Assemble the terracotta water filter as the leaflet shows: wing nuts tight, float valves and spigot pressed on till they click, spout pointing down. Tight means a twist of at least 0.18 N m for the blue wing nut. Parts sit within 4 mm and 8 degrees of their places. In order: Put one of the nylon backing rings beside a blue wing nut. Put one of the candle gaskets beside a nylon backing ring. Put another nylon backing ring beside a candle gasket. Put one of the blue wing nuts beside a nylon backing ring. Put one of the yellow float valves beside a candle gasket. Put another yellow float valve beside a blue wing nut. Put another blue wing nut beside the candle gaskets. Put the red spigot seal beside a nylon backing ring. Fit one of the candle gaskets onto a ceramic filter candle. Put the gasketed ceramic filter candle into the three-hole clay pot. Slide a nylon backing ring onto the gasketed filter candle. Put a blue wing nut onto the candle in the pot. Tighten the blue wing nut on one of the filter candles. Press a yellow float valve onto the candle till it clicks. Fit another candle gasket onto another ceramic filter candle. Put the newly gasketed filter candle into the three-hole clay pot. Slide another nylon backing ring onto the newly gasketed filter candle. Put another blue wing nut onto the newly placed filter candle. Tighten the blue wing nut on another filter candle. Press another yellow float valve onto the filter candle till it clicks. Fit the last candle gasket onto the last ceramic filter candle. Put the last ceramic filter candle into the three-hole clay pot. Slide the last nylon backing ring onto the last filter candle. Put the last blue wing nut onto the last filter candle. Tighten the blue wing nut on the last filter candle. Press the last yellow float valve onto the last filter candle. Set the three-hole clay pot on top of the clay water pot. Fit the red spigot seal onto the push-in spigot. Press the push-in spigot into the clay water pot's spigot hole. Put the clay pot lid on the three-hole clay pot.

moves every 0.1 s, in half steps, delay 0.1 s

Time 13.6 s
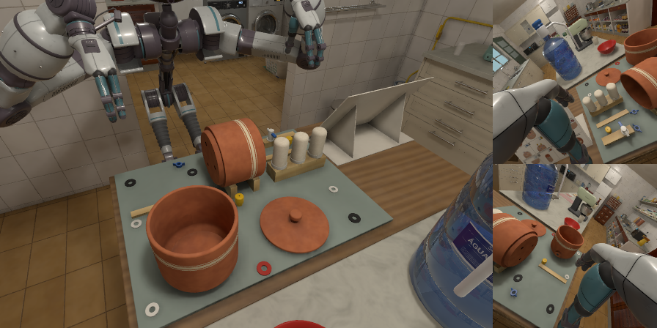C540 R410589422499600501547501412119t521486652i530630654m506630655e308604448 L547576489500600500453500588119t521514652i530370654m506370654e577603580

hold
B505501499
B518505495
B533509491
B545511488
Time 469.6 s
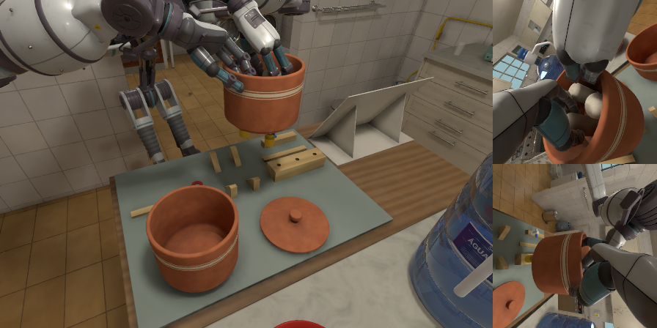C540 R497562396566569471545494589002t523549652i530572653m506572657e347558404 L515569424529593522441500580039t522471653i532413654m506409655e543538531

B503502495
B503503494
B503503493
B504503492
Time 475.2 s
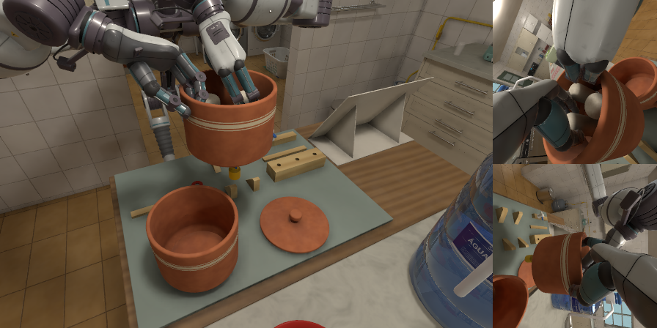C540 R472562368557569455566494575002t523549652i530572653m506572657e329558414 L497570391533593514462500593039t522471653i532413654m506409655e550538487

B503502494
B503502495
B502502495
B502501496
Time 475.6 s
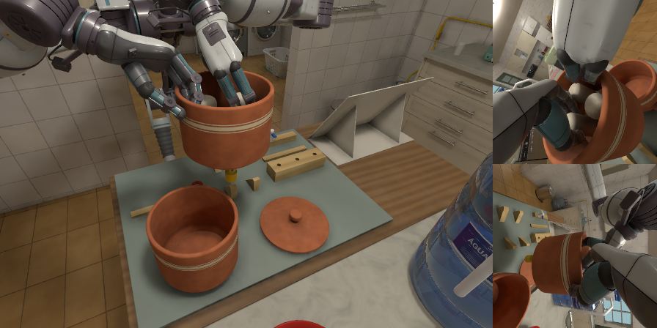C540 R470562366556569455567494574002t523549652i530572653m506572657e328558414 L495570389534593513464500593039t522471653i532413654m506409655e550539484

B502501497
B501501498
hold
B500501499
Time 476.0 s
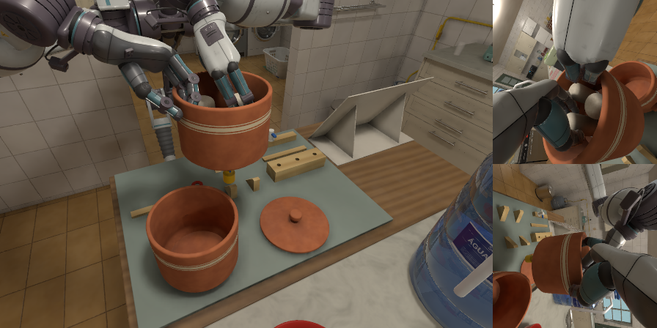C540 R469562365556569454568494573002t523549652i530572653m506572657e327558415 L494570388534593513465500594039t522471653i532413654m506409655e550538482

hold
B501500499
B501500498
B502501497
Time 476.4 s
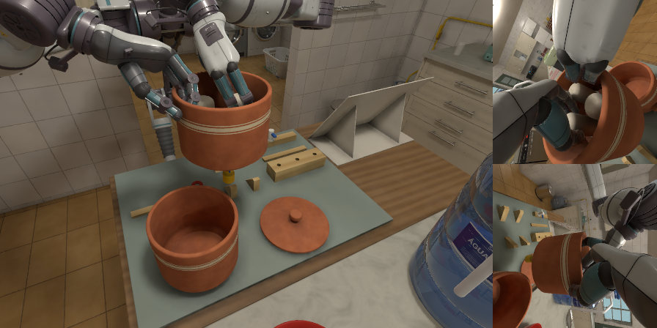C540 R469562365555569454568494573002t523549652i530572653m506572657e327558415 L494569388534593513465500594039t522471653i532413654m506409655e550539482

B502502496
B503502495
B503502494
B503503493
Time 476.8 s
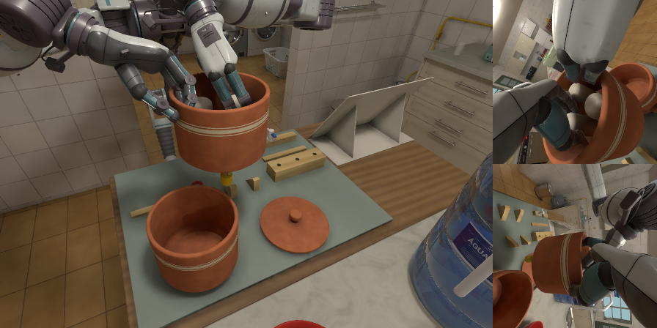C540 R467562364555569453569494572002t523549652i530572653m506572657e326558416 L493570386534593513466500594039t522471653i532413654m506409655e550539480

B504503493
B504503493
B504503492
B504503492
